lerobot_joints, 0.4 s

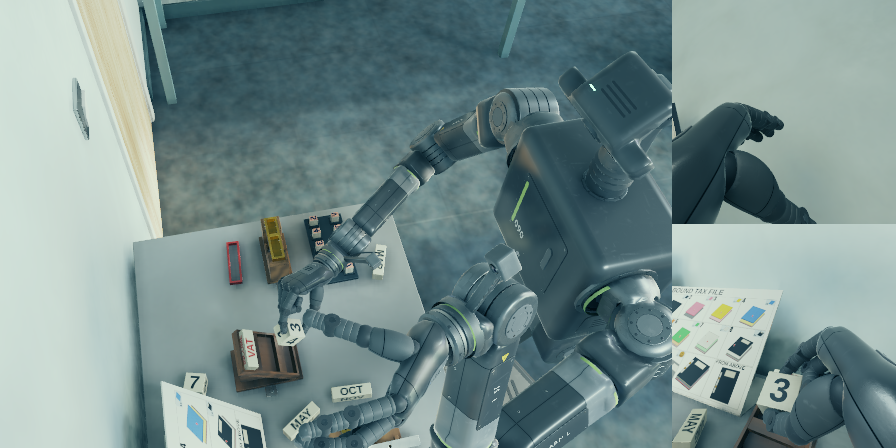R joints 10 35 -39 100 11 1 54, 470 -66 123, 41 72 -56, 77 6 64, 21, tips 15 21 124, 16 71 125, 6 45 63, -10 43 55, -22 42 51. L joints 79 22 -16 115 -7 -98 108, 508 283 751, 96 -24 11, -23 -97 -8, 96, tips 15 12 123, 21 -106 124, 4 -106 125, -13 -107 122, -28 -104 102. Torso joints 386. Base. Camera 562 520 1354, -16 -54 -82, -97 23 3
{"right_j1.pos": 9.9, "right_j2.pos": 34.6, "right_j3.pos": -39.1, "right_j4.pos": 100.1, "right_j5.pos": 10.7, "right_j6.pos": 0.6, "right_j7.pos": 54.0, "right_grip.pos": 22, "right_thumb_x.pos": 14.8, "right_thumb_y.pos": 21.2, "right_thumb_z.pos": 124.2, "right_index_x.pos": 15.6, "right_index_y.pos": 70.6, "right_index_z.pos": 125.3, "right_middle_x.pos": 6.5, "right_middle_y.pos": 44.8, "right_middle_z.pos": 63.0, "right_ring_x.pos": -10.1, "right_ring_y.pos": 43.3, "right_ring_z.pos": 55.5, "right_little_x.pos": -22.0, "right_little_y.pos": 42.2, "right_little_z.pos": 50.6, "left_j1.pos": 78.6, "left_j2.pos": 22.0, "left_j3.pos": -15.6, "left_j4.pos": 114.8, "left_j5.pos": -7.0, "left_j6.pos": -97.5, "left_j7.pos": 107.8, "left_grip.pos": 100, "left_thumb_x.pos": 15.0, "left_thumb_y.pos": 12.0, "left_thumb_z.pos": 123.1, "left_index_x.pos": 21.1, "left_index_y.pos": -105.6, "left_index_z.pos": 124.2, "left_middle_x.pos": 4.0, "left_middle_y.pos": -106.2, "left_middle_z.pos": 125.3, "left_ring_x.pos": -12.6, "left_ring_y.pos": -106.9, "left_ring_z.pos": 121.5, "left_little_x.pos": -28.1, "left_little_y.pos": -104.4, "left_little_z.pos": 102.2, "t1.pos": 386.2, "forward.pos": 0.0, "left.pos": 0.0, "turn_left.pos": 0.0}

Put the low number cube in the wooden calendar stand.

{"right_j1.pos": 7.1, "right_j2.pos": 27.6, "right_j3.pos": -33.7, "right_j4.pos": 94.3, "right_j5.pos": 7.3, "right_j6.pos": 6.2, "right_j7.pos": 50.0, "right_grip.pos": 7, "right_thumb_x.pos": 16.3, "right_thumb_y.pos": 38.9, "right_thumb_z.pos": 120.2, "right_index_x.pos": 17.5, "right_index_y.pos": 53.6, "right_index_z.pos": 120.8, "right_middle_x.pos": 6.5, "right_middle_y.pos": 44.8, "right_middle_z.pos": 63.0, "right_ring_x.pos": -10.3, "right_ring_y.pos": 43.6, "right_ring_z.pos": 55.3, "right_little_x.pos": -21.6, "right_little_y.pos": 42.1, "right_little_z.pos": 50.6, "left_j1.pos": 78.7, "left_j2.pos": 22.0, "left_j3.pos": -15.6, "left_j4.pos": 114.9, "left_j5.pos": -7.0, "left_j6.pos": -97.6, "left_j7.pos": 107.8, "left_grip.pos": 100, "left_thumb_x.pos": 15.0, "left_thumb_y.pos": 11.9, "left_thumb_z.pos": 123.1, "left_index_x.pos": 21.1, "left_index_y.pos": -105.6, "left_index_z.pos": 124.2, "left_middle_x.pos": 4.0, "left_middle_y.pos": -106.2, "left_middle_z.pos": 125.3, "left_ring_x.pos": -12.6, "left_ring_y.pos": -106.9, "left_ring_z.pos": 121.5, "left_little_x.pos": -28.2, "left_little_y.pos": -104.4, "left_little_z.pos": 102.2, "t1.pos": 386.2, "forward.pos": 0.0, "left.pos": 0.1, "turn_left.pos": 0.0}
